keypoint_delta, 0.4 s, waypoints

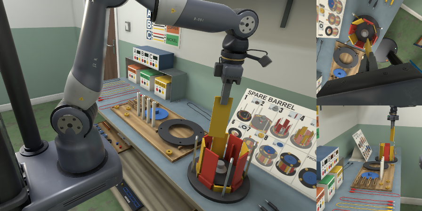R 216 256 567, -1 100 1, -19 1 -98, 5. Base. Camera 605, 2 45 89, 100 -4 0

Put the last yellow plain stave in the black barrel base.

R534503444500501494504500503 B500500500
